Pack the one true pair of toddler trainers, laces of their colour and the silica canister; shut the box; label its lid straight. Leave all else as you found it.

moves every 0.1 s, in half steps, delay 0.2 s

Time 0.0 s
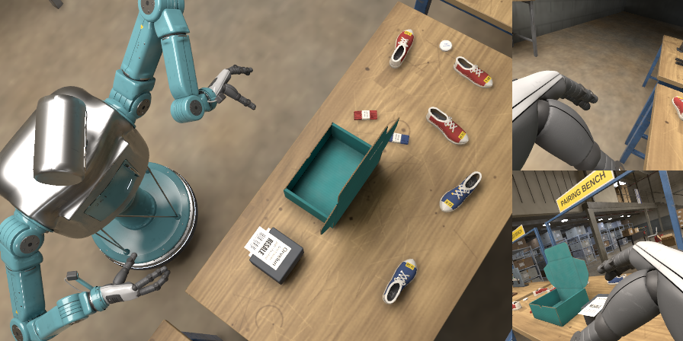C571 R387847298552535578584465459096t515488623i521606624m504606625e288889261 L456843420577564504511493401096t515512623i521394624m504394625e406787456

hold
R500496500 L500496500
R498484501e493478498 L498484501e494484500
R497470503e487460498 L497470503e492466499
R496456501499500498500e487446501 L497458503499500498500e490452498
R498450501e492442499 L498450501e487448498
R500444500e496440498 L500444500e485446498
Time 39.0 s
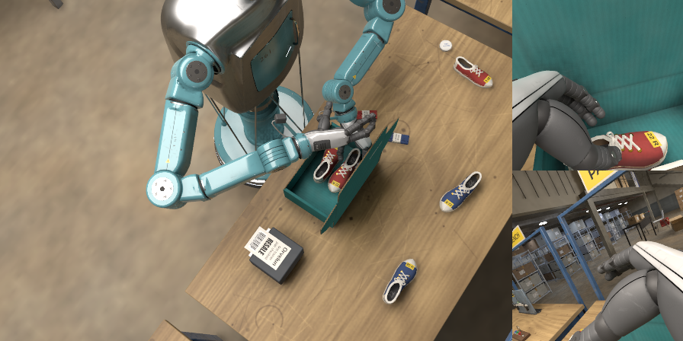C571 R522813385550525583587483453096t515488623i521606624m504606625e408819339 L526880377473584452413500549041t515481624i521425625m504425626e556834476

R503520516534500518500 L536488596503502500500e541484592
R505522514534500518500 L537496600504502499500e534484600
R505522514534500518500 L537500603504504499500e527482607
R503520513534498518500 L539500602e520480610
R503520513534498521500 L539500602503502497500e512476614
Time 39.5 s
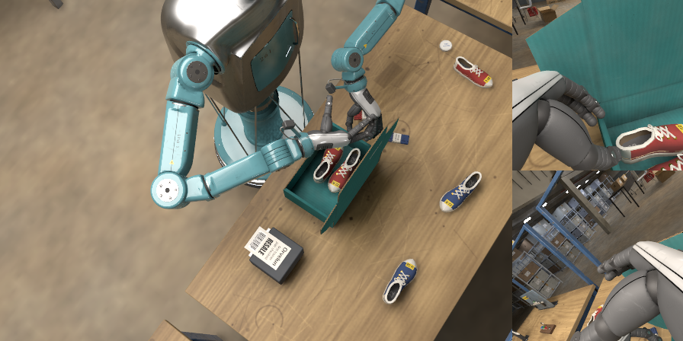C571 R523818389547505588587514452096t515488623i521606624m504606625e410822340 L534873400474585455414500551041t515481624i521425625m504425626e565829500

R506520513534500521500 L540500600503502497500e502470615
R506518513534502518500 L543502598504502499500e494466617
R506518513534502518500 L549506595503504500500e482462616
R506518513534500518500 L556508592504504499500
R506518513534500518500 L564510588
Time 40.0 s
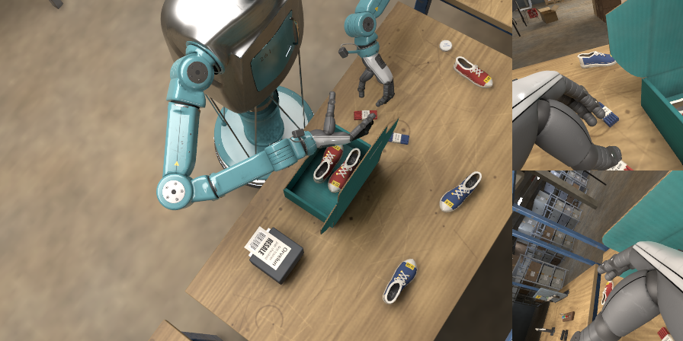C571 R525822392548485586582542462096t515488623i521606624m504606625e412824340 L545874427474587457415500553041t515481624i521425625m504425626e565821531

R506518513534500518500 L568516584503502497500
R506518513534500518500 L573520577
R506516513536500519500 L580522571504502499500
R506516513534500518500 L584524565
R508516515536500517500 L587524560502502499500
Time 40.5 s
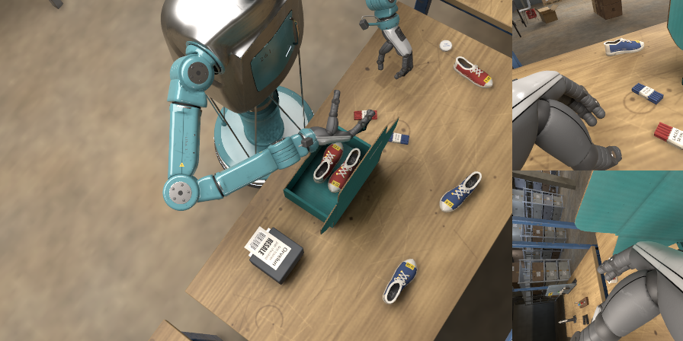C571 R526826396552467579573565479096t515488623i521606624m504606625e415828341 L563877449474588460416501555041t515481624i521425625m504425626e556812553

R509516516536500517500 L588526558503502497500
R509514513536502517500 L588528556503504497500
R509514513536502517500 L586528555504504499500
R509512513533500516500 L583526552
R511512512532500515500 L583526552503502497500
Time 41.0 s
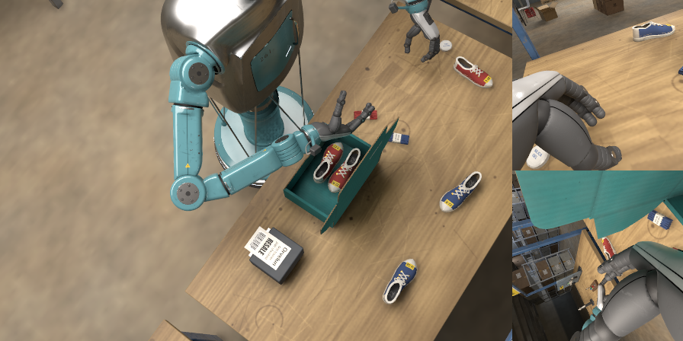C571 R529830399559452565562579503096t515488623i521606624m504606625e418832342 L586885465474589463418500557041t515481624i521425625m504425626e553810557

R512512514534500515500 L584528554503502497500
R512512514536500514500 L578524549503502497500
R512510514536500514500 L560518538
R512508514536500514500 L537512524
R513508515536500514500 L515506511
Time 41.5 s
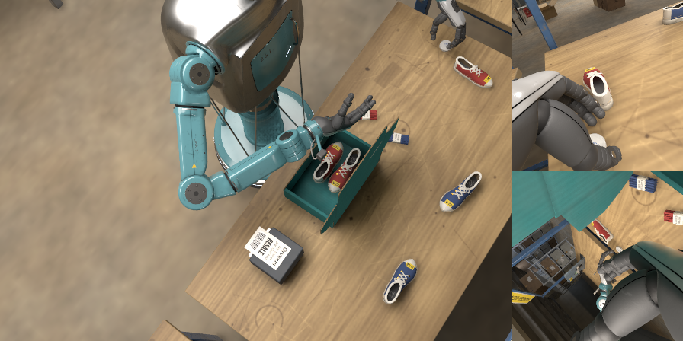C571 R532832402566442548551581529096t515488623i521606624m504606625e421839346 L608891479475590465418500558041t515481624i521425625m504425626e556813553

R513508515537500512500
R513506512537502512500 L500500500
R515506514537502512500
R516506512537500512500
R516506512537500512500
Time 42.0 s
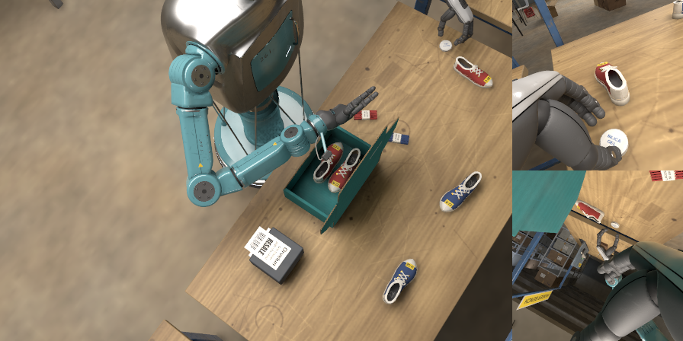C571 R536834405574438526541572555096t515488623i521606624m504606625e425847350 L611892481475591465418500558041t515481624i521425625m504425626e556814552

R515504511539500511500
R516504510538502510500
R518504511538502510500
R518504511538502510500
R516504510538502510500
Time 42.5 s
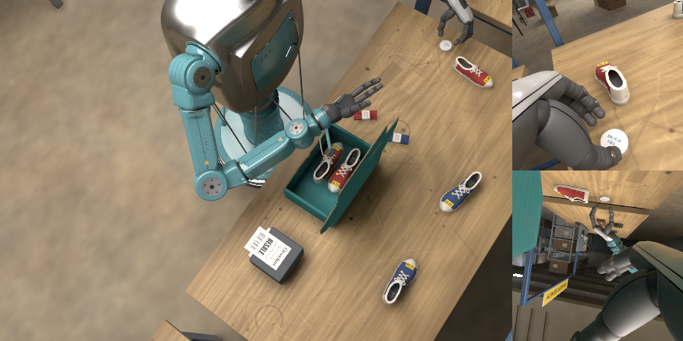C571 R541835407580440504535552577096t515488623i521606624m504606625e428856359 L611892481475591465418500558041t515481624i521425625m504425626e556814552

R517504507538502510500
R517504507538502510500
R517504507538502507500
R517504507539504508500
R517504507539504508500
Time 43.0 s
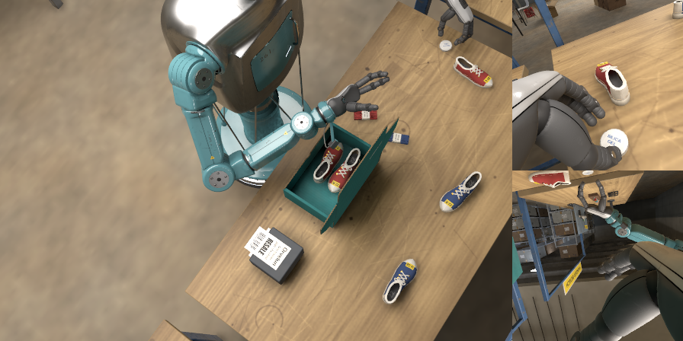C571 R545837408585449483533525591096t515488623i521606624m504606625e430865369 L611892481475591466418500558041t515481624i521425625m504425626e556814552

R515504505538504507500
R514506504538504507500
R514508504538504507500
R514510504538502507500
R513508502538504507500
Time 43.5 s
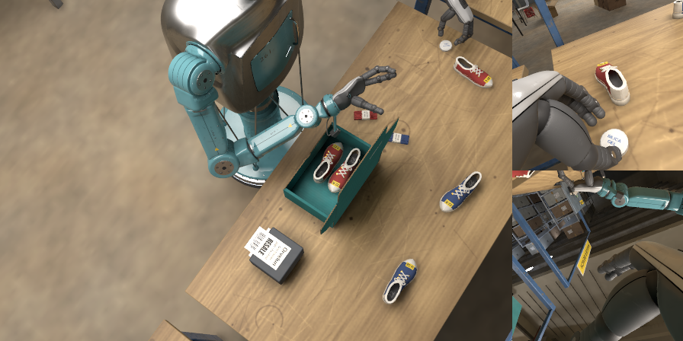C571 R550839409587465465536494593096t515488623i521606624m504606625e433872382 L611892481475591465418500558041t515481624i521425625m504425626e556814552

R513508502539504508500
R511510504538504507500
R510512502539504505500
R510512502539506505500
R508514503539506505500
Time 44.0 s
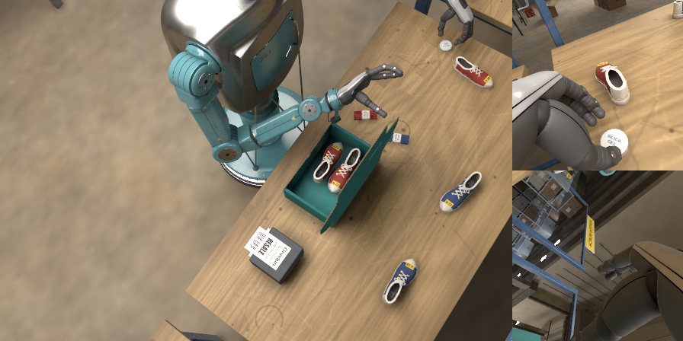C571 R553842409587485453540465585096t515488623i521606624m504606625e434876397 L611892481475591466418500558041t515481624i521425625m504425626e556814552

R507516502538506504500
R506514500538506504500
R507514502536506505500
R504510502525504505500e504498529
Re502500493
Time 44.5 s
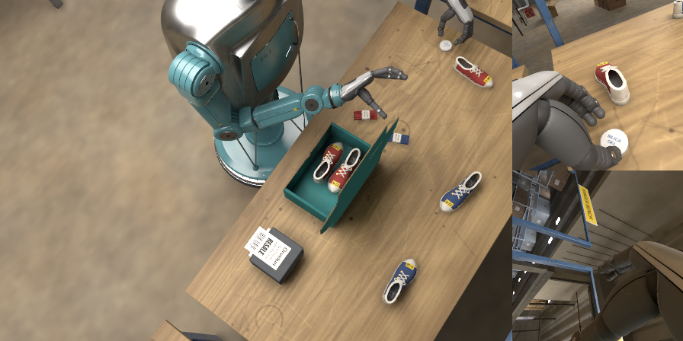C571 R555846409584507447546439565096t515488623i521606624m504606625e434877414 L611892481475591465418500558041t515481624i521425625m504425626e556814552

Re502500472
Re504500462
Re506498452
R501500502e510494441
Re513490430
